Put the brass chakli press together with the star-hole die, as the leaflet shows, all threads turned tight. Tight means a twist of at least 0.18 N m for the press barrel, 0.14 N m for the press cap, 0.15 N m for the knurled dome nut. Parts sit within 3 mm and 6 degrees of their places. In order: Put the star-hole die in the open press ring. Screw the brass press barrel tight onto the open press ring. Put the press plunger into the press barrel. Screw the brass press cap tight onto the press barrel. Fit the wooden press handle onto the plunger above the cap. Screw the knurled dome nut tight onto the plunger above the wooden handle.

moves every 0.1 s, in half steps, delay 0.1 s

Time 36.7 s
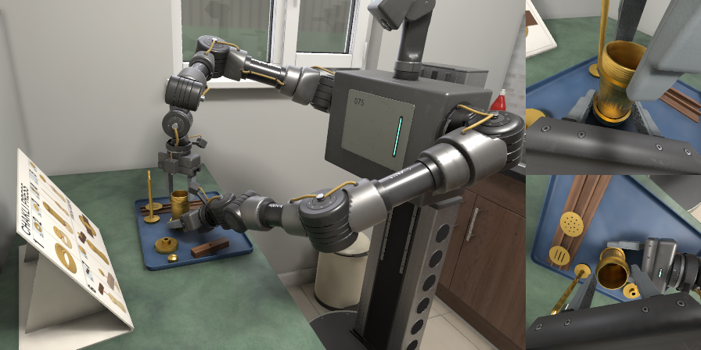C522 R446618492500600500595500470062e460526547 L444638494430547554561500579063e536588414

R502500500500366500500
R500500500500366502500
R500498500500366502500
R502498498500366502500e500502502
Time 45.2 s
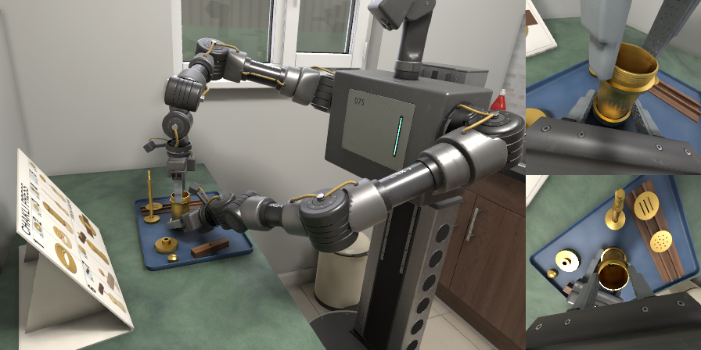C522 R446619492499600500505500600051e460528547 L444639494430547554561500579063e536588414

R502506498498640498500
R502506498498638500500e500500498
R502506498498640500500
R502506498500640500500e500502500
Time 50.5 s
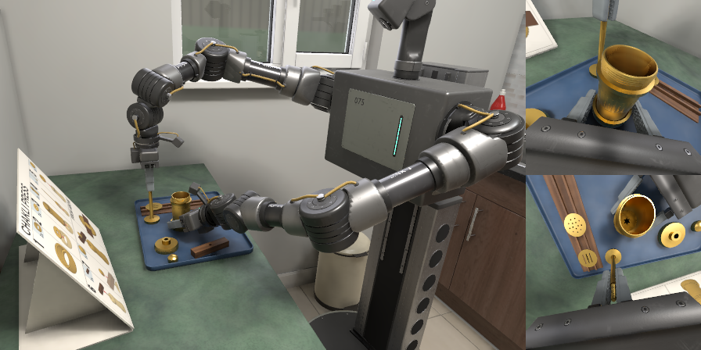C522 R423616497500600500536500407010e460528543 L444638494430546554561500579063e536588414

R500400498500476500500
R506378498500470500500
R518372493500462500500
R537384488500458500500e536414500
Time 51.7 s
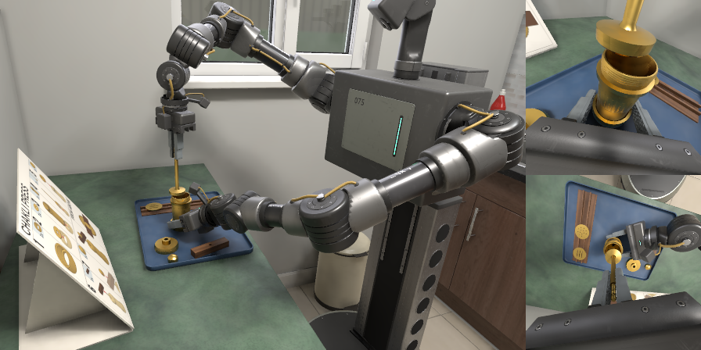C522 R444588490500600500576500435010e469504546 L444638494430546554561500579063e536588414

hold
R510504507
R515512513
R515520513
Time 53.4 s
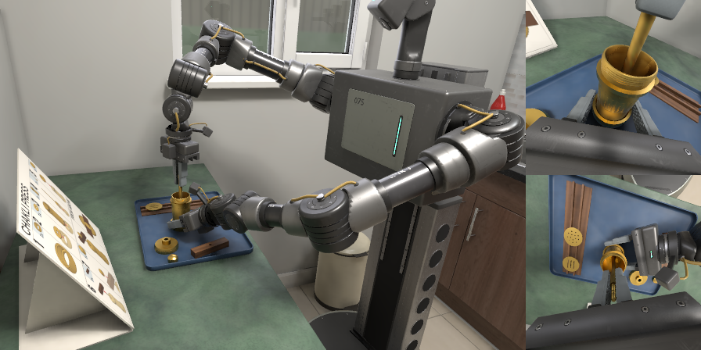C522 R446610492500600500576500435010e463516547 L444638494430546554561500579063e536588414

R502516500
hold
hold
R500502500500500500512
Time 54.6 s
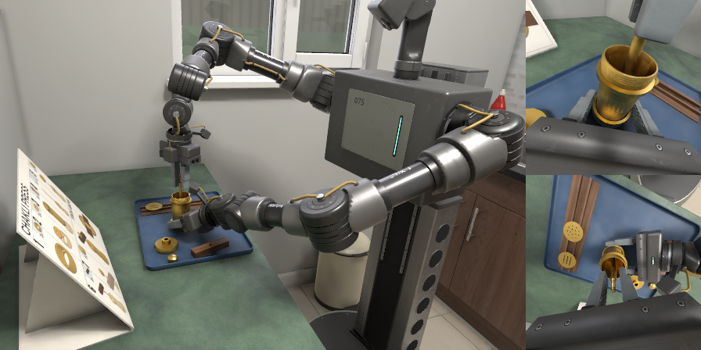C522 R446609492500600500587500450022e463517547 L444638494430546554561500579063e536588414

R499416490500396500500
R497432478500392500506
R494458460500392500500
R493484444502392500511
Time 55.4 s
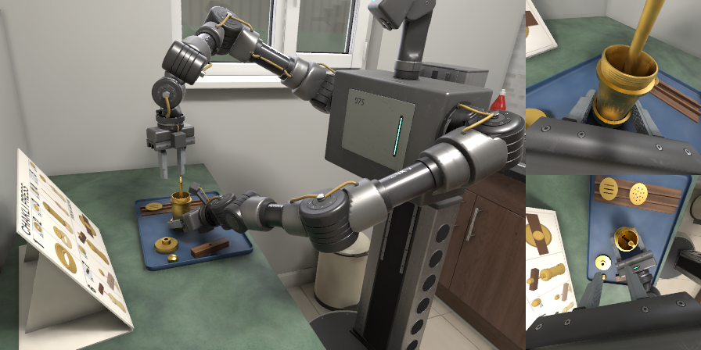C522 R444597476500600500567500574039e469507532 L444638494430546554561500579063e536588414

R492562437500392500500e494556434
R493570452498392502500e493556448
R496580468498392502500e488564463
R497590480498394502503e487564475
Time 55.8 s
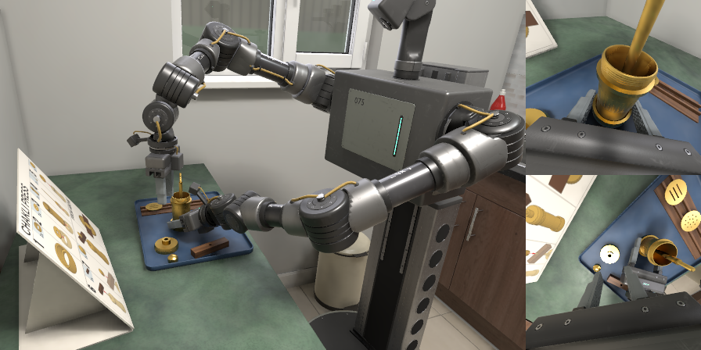C522 R442609464500600500504500600039e468517519 L444638494430546554561500579063e536588414

R499598490500392500500e487568483
R500598496500396500500e487570487
R502582500500412500500e488562493
R502562500498434502500e490552499
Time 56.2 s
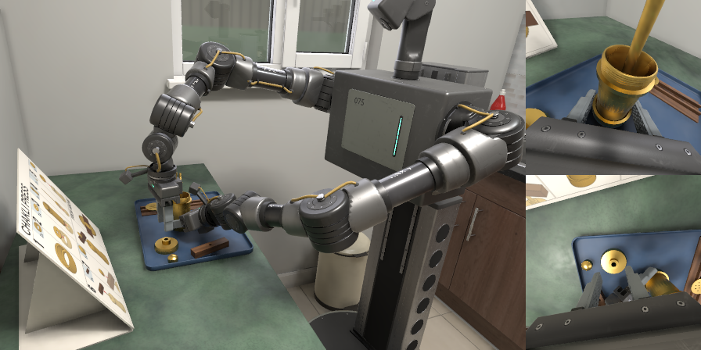C522 R442627462501600500441500581042e466529514 L444638494430546554561500579063e536588414

R500534500498462502500
hold
R500500500
hold
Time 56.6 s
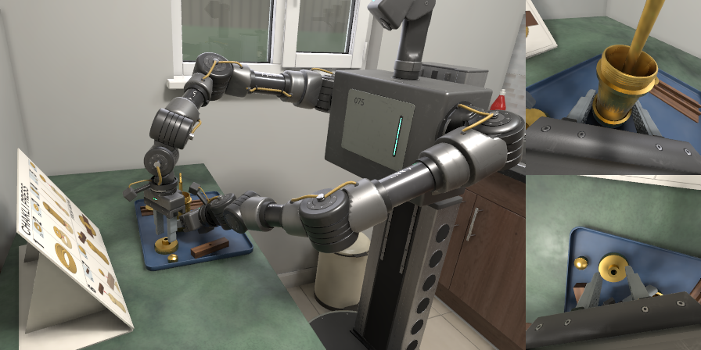C522 R442633462500600500424500565042e464536514 L444638494430546554561500579063e536588413

hold
R500508500500500500491
R500518500
R502524502
R502520500
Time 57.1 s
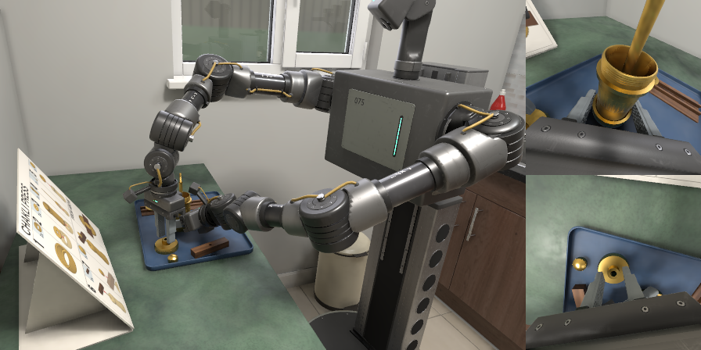C522 R442635463500600500424500565033e464537514 L444638494430546554561500579063e536588414

R500510500
R500504500
hold
R500500500500500500481
hold
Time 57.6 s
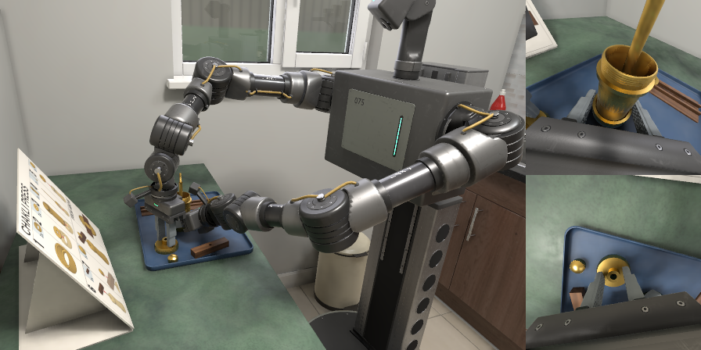C522 R442637463500600500424500565033e464539514 L444638494430546554561500579063e536588414

hold
hold
hold
hold
R494472498500500500490
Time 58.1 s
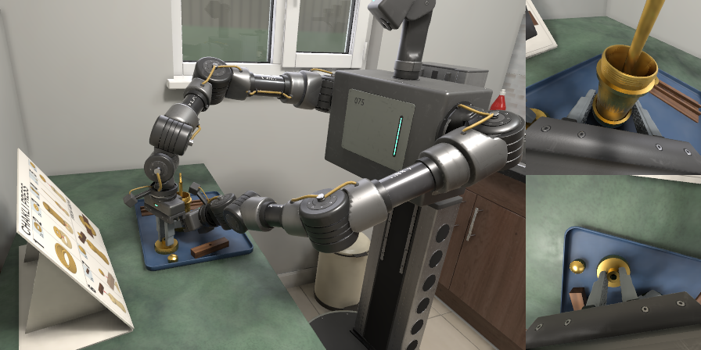C522 R442637463500600500424500565021e464539514 L444638494430546554561500579063e536588414

R488442493
R481404487500492500500
R483384487502480500500
R486372491502458500500
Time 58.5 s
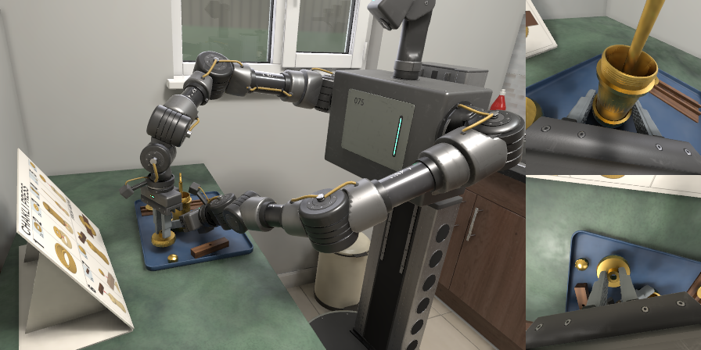C522 R440629462500600500423501564020e465534513 L444638494430546554561500579063e536588414

R494370498500438500500
R499372512500420500500e523412517
R502378530500412500500e520416533
R503404552500402500500
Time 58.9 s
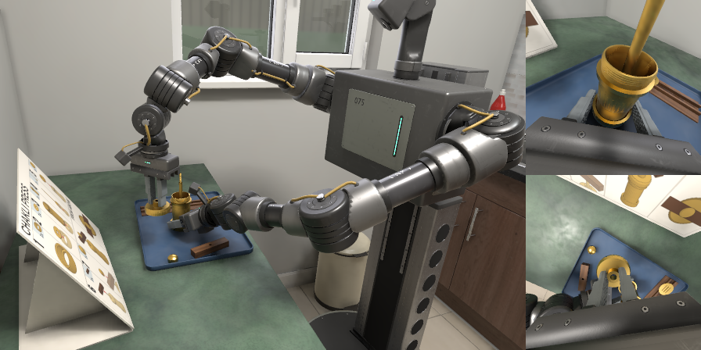C522 R438605461500600500406500533020e470518513 L444638494430546554561500579063e536588414

R502432570500392500500e504440572
R505462590500386500500e493462592
R504476604500384500500e490472606
R506486614500386500500
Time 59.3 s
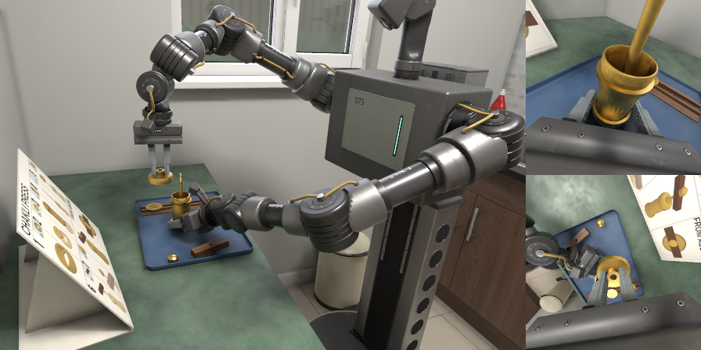C522 R439592471500600500403500476020e471506526 L444638494430546554561500579063e536588414

R506490611500392500500e500478604
R507508585502416500500e495500580
R505520552502446500500
R501522522502476500500
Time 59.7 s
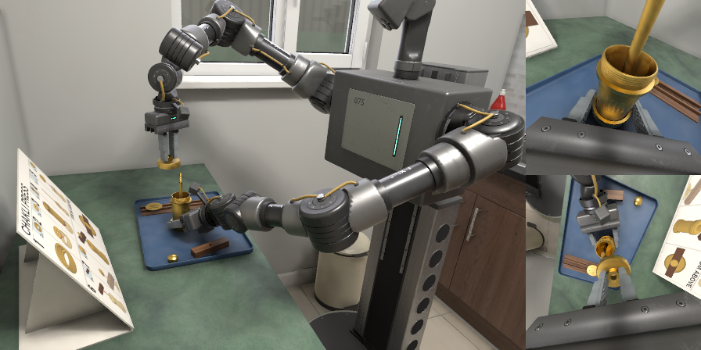C522 R439590493500600499447499415020e470503545 L444638494430546554561500579063e536588413

hold
R502500500500498500500
hold
hold
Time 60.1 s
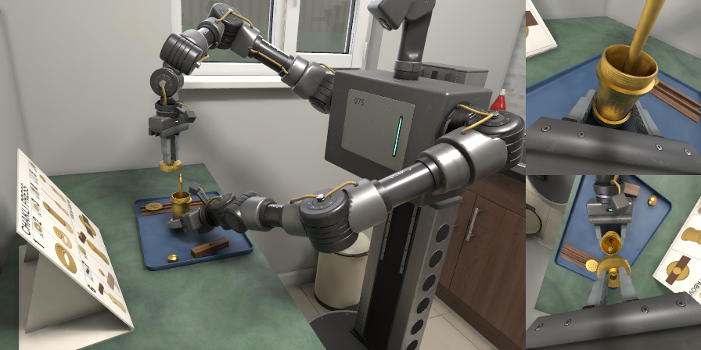C522 R439593496500600500456500410020e469504548 L444638494430546554561500579063e536588414

R521500489
R539506480
R545522477
R533540482
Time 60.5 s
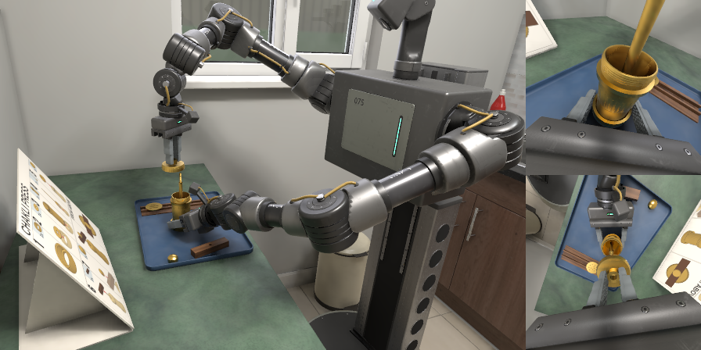C522 R442593494500600500457500410020e469504548 L444638494430546554561500579063e536588413

R517552491
R506556498
R502546500
R502536500
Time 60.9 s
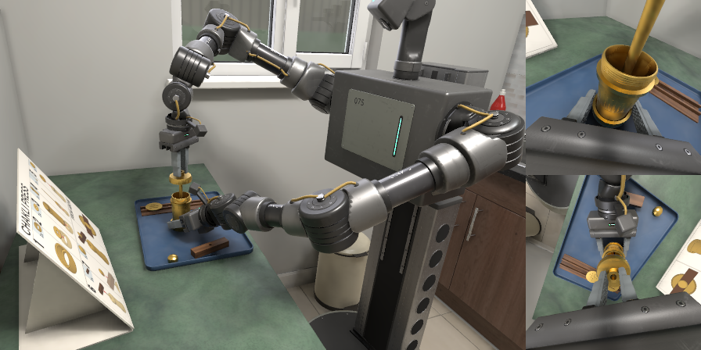C522 R446602492500600500457500410020e466509546 L444638494430546554561500579063e536588413

R502518500
hold
hold
hold
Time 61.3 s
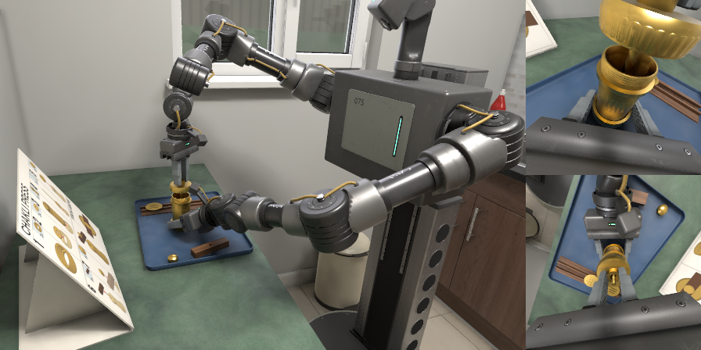C522 R447607492500600500457500410020e465512546 L444638494430546554561500579063e536588414

R500516500
R500532500
R500540500e484538499
R500532500e486536501
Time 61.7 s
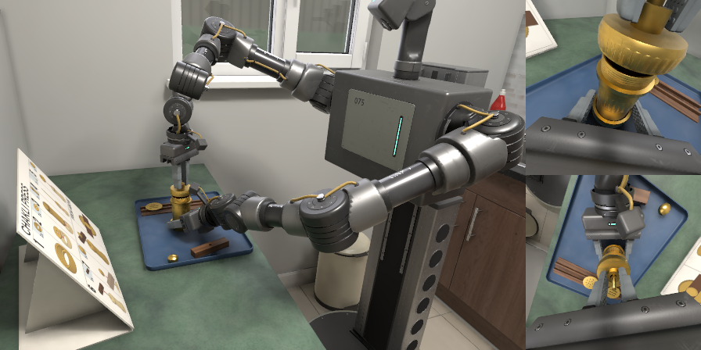C522 R447611492500600500457500410020e464514546 L444638494430546554561500579063e536588414

R500518500
hold
hold
R502504500500548500500
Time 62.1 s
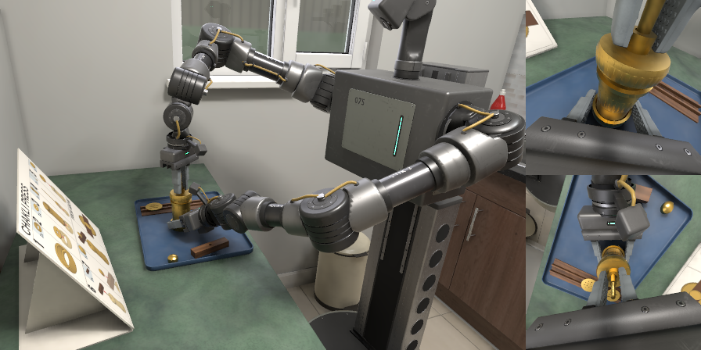C522 R446613492500600500457500410020e463518546 L444638494430546554561500579063e536588414

R502504500500594500500
R500504500500626500500
R500504500500630498500
R502504500498632498500
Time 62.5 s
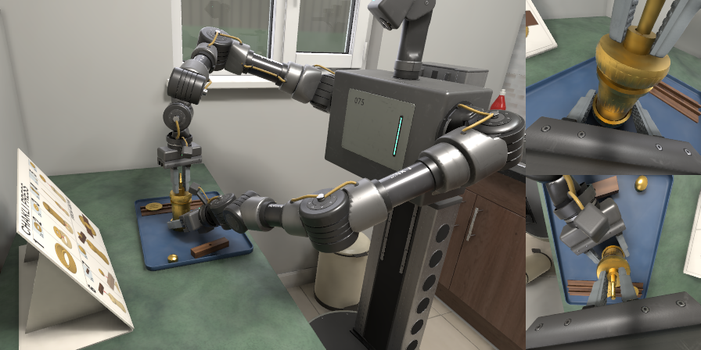C522 R446613492500600500421500439020e462520546 L444638494430546554561500579063e536588414

R502504500498632500500
R502504500500632500500e496516504
R502504500500632500500e500500498
R502504500500632498500
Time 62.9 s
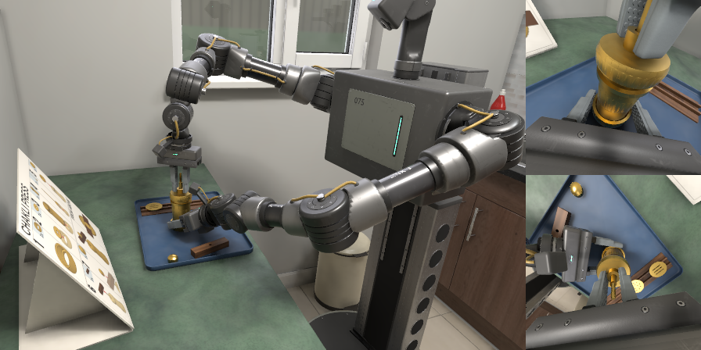C522 R446613492500600500404500528020e461525548 L444638494430546554561500579063e536588414

R502504500500632498500e498506500
R502504500500632498500e500498498
R502504500500632500500
R502504500500632500500e498508500
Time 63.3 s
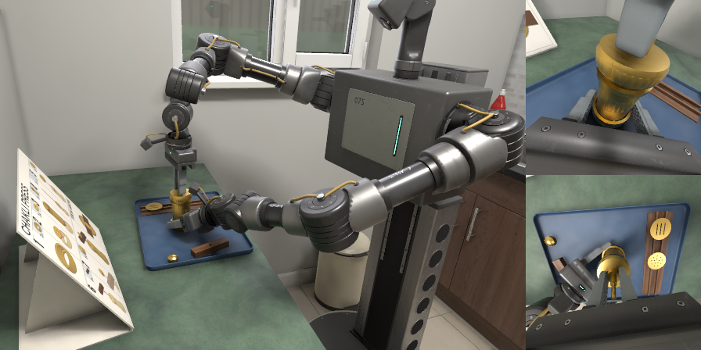C522 R446613492500600500457500590020e461524548 L444638494430547554561500579063e536588414

R502504500500634498500e500502500
R502504500500632498500e500500498
R504504500500632500500
R504504500500632500500e500498500
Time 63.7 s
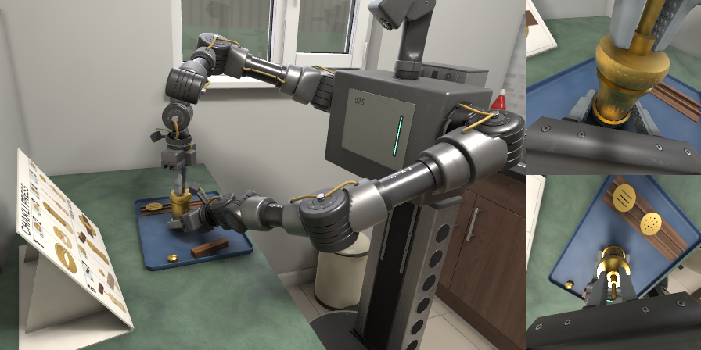C522 R446613492500600500539500592020e461524548 L444638494430547554561500579063e536588414

R502504500500632500500
R502504500498632500500e500500500
R502504498498630500500e502496500
R502504498498632500500
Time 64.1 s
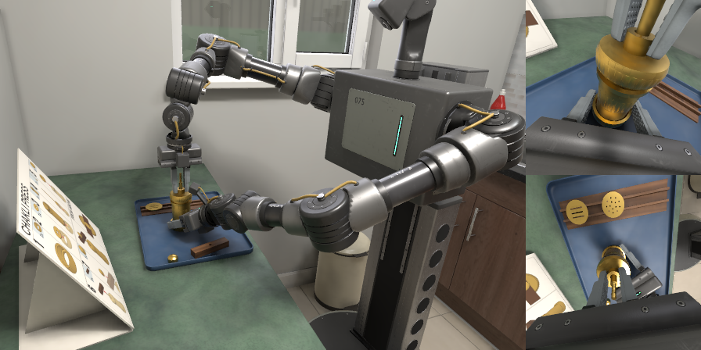C522 R446614492500600500594500533020e460525548 L444638494430547554561500579063e536588414

R502504498500632500500
R502504498500632498500e500500500
R502504498498632500500
R502504498500632500500e500500500
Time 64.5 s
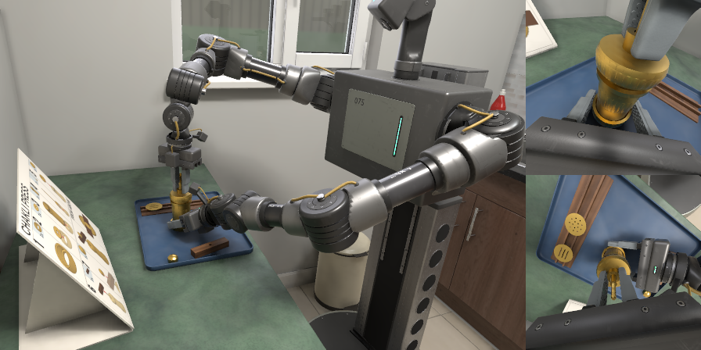C522 R446614492500600500587500452020e460525548 L444638494430547554561500579063e536588414

R502504498500624500500
R502502500500586500500
hold
R500502500500510500500
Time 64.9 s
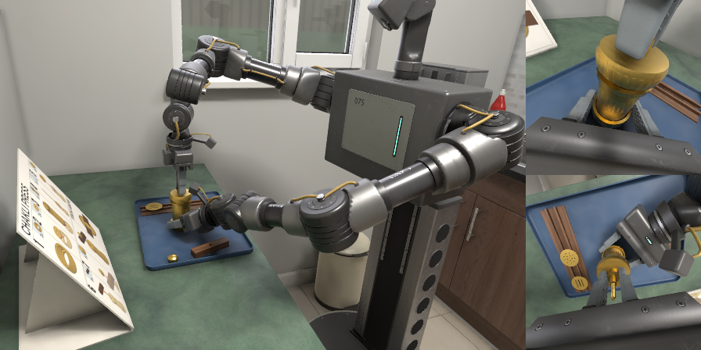C522 R446614492500600500538500407020e460526548 L444638494430547554561500579063e536588414

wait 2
R500500500500500500540
R500498498500492500540
R500498498500452500540
R500496498500408500540
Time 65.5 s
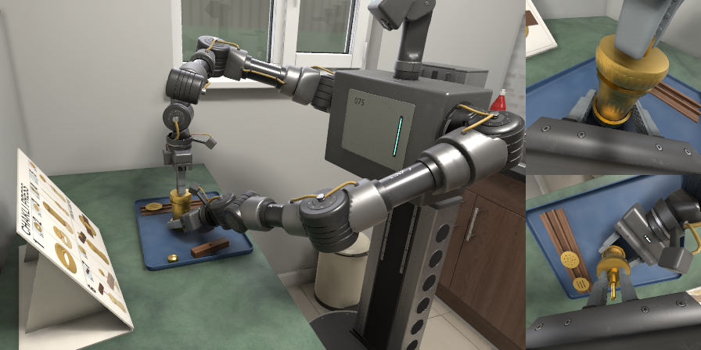C522 R446614492500600500537500407021e460526548 L444638494430547554561500579063e536588414

R500498500500378500537e504482496
R502498500500370500500
R502500500500368500500e506476494
R502498500500366500500
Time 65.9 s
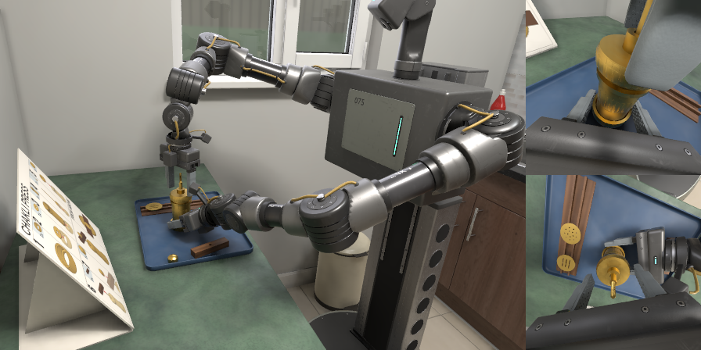C522 R446613492500600500587500450073e461523547 L444638494430547554561500579063e536588414

R500498500500366500500
R500500500500368500500e506480492
R500500500500368500500e504488496
R500500500500366500500
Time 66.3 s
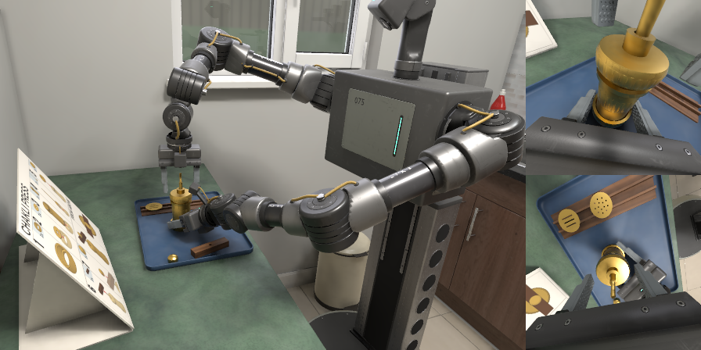C522 R446613492500600500595500533073e462520546 L444638494430547554561500579063e536588414

R502498500500366500500
R500498500500368502500e498506502
R502502500500368502500
R500508500500368500500
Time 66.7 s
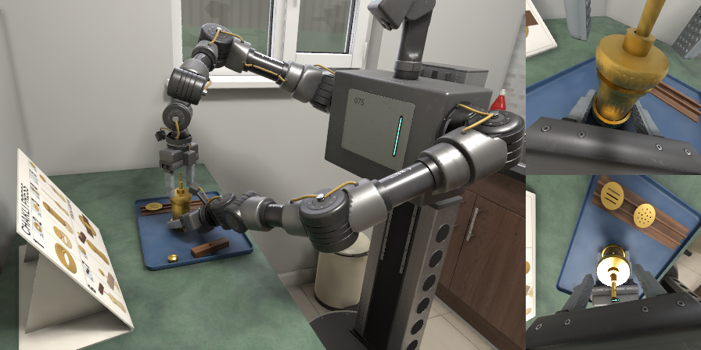C522 R446613492500600500537500593073e462518546 L444638494430546554561500579063e536588414

R500510500500368500500e498506498
R500508498500368500500
R502510500500368500500e496512504
R502510500500366500500e498506500
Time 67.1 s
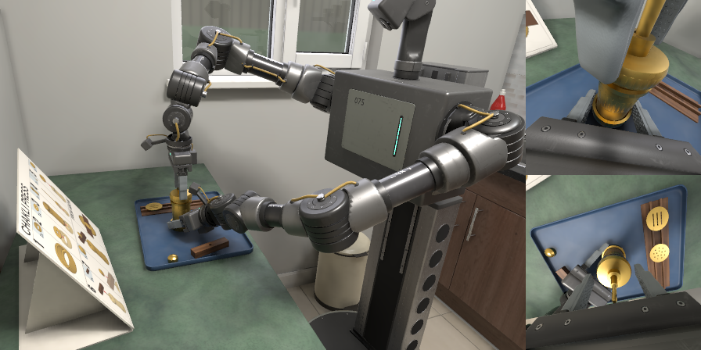C522 R446615492500600500455500589073e462520546 L444638494430546554561500579063e536588414

R502510502500368500500e496514504
R500508500500368500500e498508502
R500504500500368500500e500500500
R500502500500374500482e498504502
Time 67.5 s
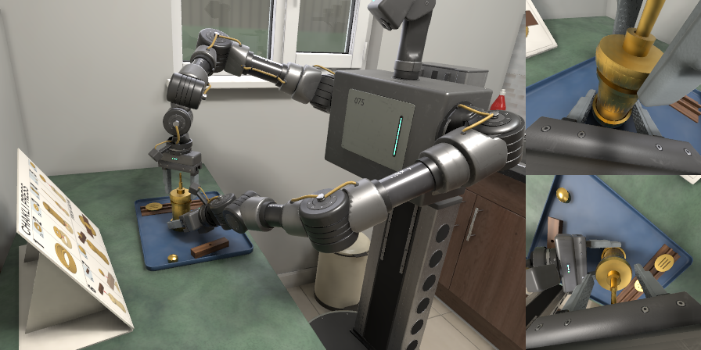C522 R446617492500600500403500525073e461522546 L444638494430546554561500579063e536588414

R502500500500414500500
R502500500500460500500
hold
hold
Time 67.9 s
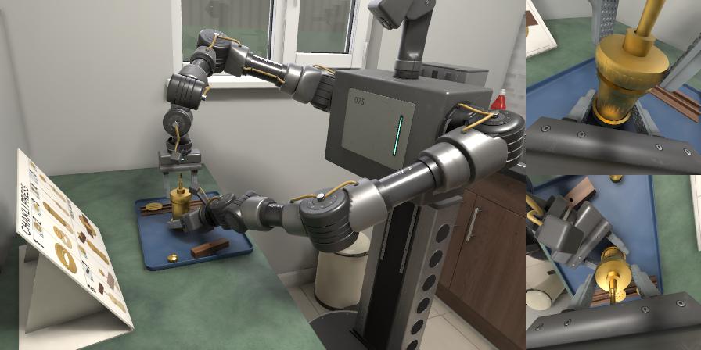C522 R446617492500600500406500466062e461522546 L444638494430547554561500579063e536588414

R502500500500500500500
R502500500500508500500
R502502500500548500490
R502504500500592500500
R502506500500622500500
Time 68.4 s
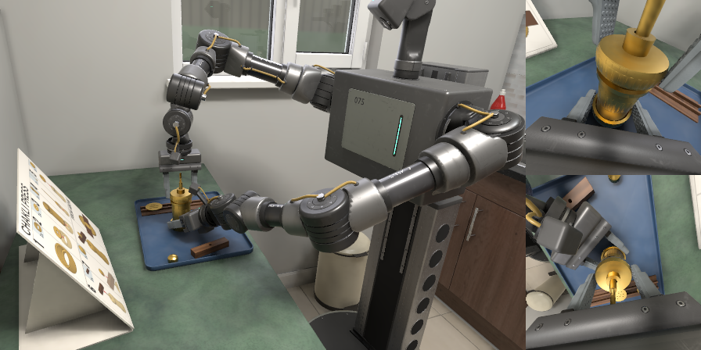C522 R446617492500600500403500475062e461523546 L444638494430546554561500579063e536588414

R502506500500632500500
R502506500500634500500
R502506500500636500500e496518506
R502506500500634500500e500502500
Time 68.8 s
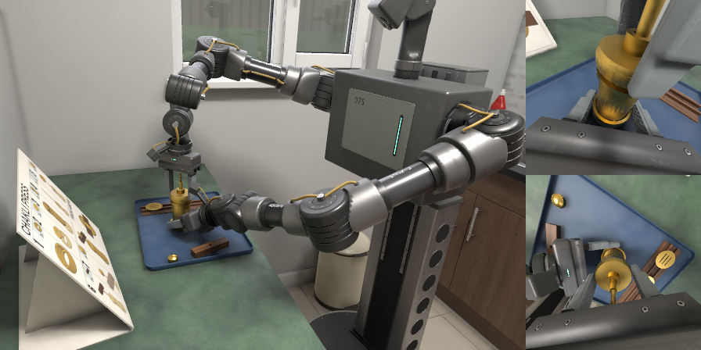C522 R446617492500600500414500552062e460527547 L444638494430546554561500579063e536588414

R502506500500634500500
R502506500500634500500e500504502
R502506500500634500500e500500500
R502506500500634498500
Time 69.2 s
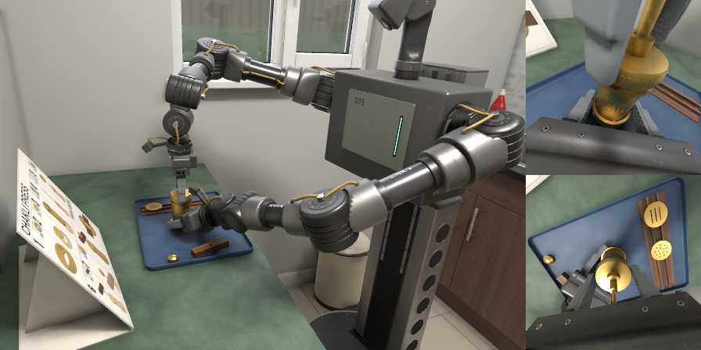C522 R446617492500600500483500599062e460528548 L444638494430547554561500579063e536588414

R502506500500634498500e498506500
R502506500498634498500e500500500
R502506500500634500500
R502506498500634500500e500502500
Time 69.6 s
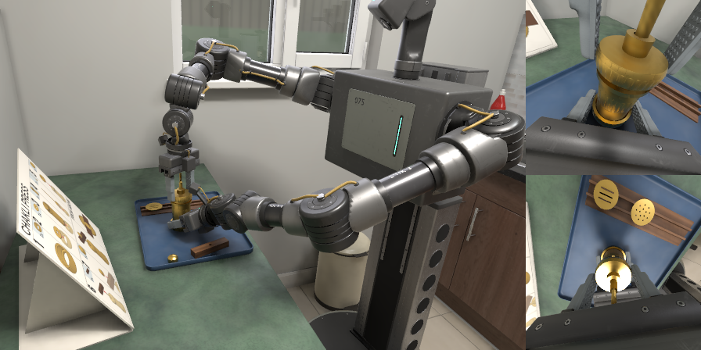C522 R446617492500600500563500578062e460527548 L444638494430547554561500579063e536588414

R502506498500634500500e500500500
R502506498498634500500
R502506498498634500500e500500500
R502506498498634500500e500500500
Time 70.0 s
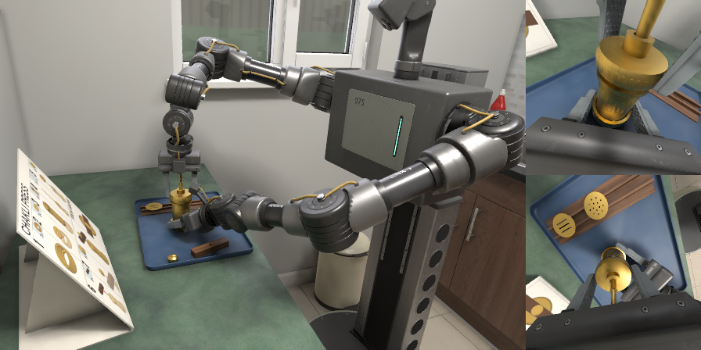C522 R446617492500600500600500504062e460527547 L444638494430546554561500579063e536588414

R502506498500634500500
R502506498500634498500
R500506500500628498500
R500506500498588500500e498512504
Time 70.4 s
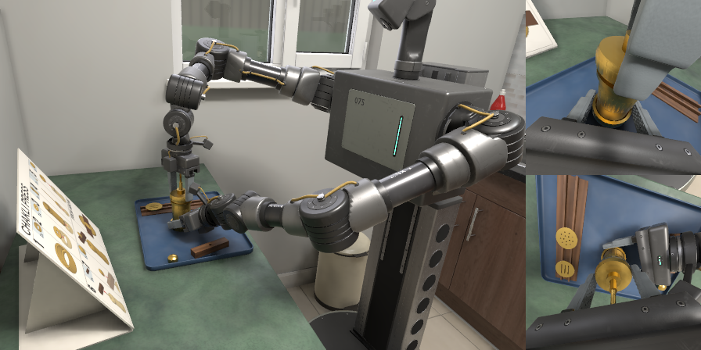C522 R446617492500600500569501427062e460528548 L444638494430547554561500579063e536588414

R500506500498542500500
hold
hold
hold
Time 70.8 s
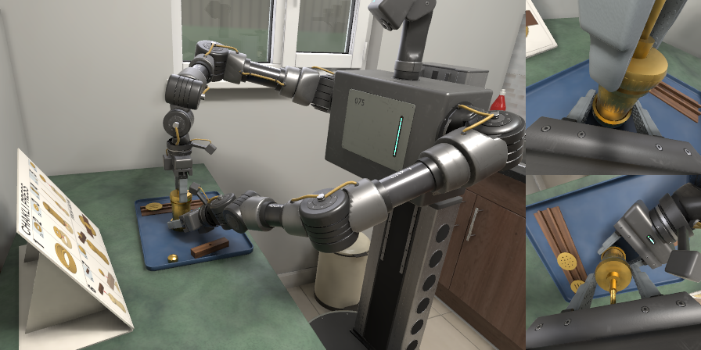C522 R446618492500600500536500407062e459529548 L444638494430547554561500579063e536588414

R500502500500500500510
R500500498500492500500e502488498
R500498498500452500500e504478494
R502496498498408500500e506470494
